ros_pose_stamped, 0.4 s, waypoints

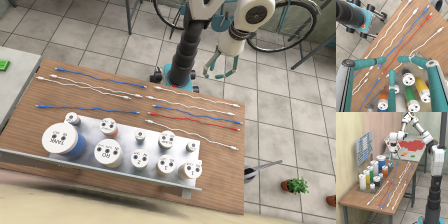R 437 -59 345, 0 0 -100, 99 -15 0, 30, tips 0 -21 199, 18 11 200, -18 11 200. Base. Camera 808 -358 909, -36 17 -92, 13 98 13
pose: {position: {x: 0.4373, y: -0.0594, z: 0.3454}, orientation: {x: -0.757, y: -0.654, z: 0.003, w: 0.000}}
gripper: {position: 0.0297}
thumb: {thumb_x: 0.0000, thumb_y: -0.0213, thumb_z: 0.1993}
index: {index_x: 0.0184, index_y: 0.0105, index_z: 0.1997}
middle: {middle_x: -0.0184, middle_y: 0.0105, middle_z: 0.1997}
base: {forward: 0.0000, left: 0.0000, turn_left: 0.000}

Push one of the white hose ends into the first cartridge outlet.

pose: {position: {x: 0.5085, y: -0.0211, z: 0.2640}, orientation: {x: -0.865, y: -0.494, z: 0.043, w: 0.079}}
gripper: {position: 0.0300}
thumb: {thumb_x: 0.0000, thumb_y: -0.0209, thumb_z: 0.1993}
index: {index_x: 0.0184, index_y: 0.0109, index_z: 0.1992}
middle: {middle_x: -0.0184, middle_y: 0.0109, middle_z: 0.1992}
base: {forward: 0.0000, left: 0.0002, turn_left: 0.000}
